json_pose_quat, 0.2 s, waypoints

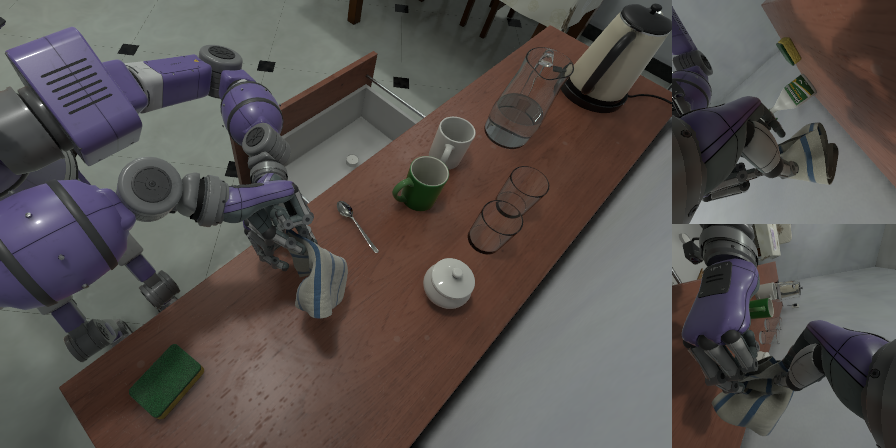R 522 298 1026, 72 18 -67, -6 98 19, 0, tips 15 35 125, 17 51 126, 7 45 63, -10 43 55. L 507 295 968, 100 2 3, -2 100 0, 29, tips 15 -16 125, 15 -77 126, 6 -44 74, -10 -41 66. Camera 728 101 1545, -32 41 -85, 70 71 8
{"right": {"position": [0.522, 0.298, 1.026], "rotation": [0.396, 0.008, 0.913, 0.101], "gripper": 0.000, "thumb": [0.015, 0.035, 0.125], "index": [0.017, 0.051, 0.126], "middle": [0.007, 0.045, 0.063], "ring": [-0.010, 0.043, 0.055]}, "left": {"position": [0.507, 0.295, 0.968], "rotation": [0.717, -0.006, 0.697, 0.005], "gripper": 0.029, "thumb": [0.015, -0.016, 0.125], "index": [0.015, -0.077, 0.126], "middle": [0.006, -0.044, 0.074], "ring": [-0.010, -0.041, 0.066]}}

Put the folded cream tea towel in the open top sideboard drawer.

{"right": {"position": [0.521, 0.298, 1.026], "thumb": [0.017, 0.053, 0.119], "index": [0.020, 0.034, 0.119], "ring": [-0.010, 0.042, 0.056]}, "left": {"position": [0.528, 0.298, 0.969], "ring": [-0.010, -0.041, 0.065]}}
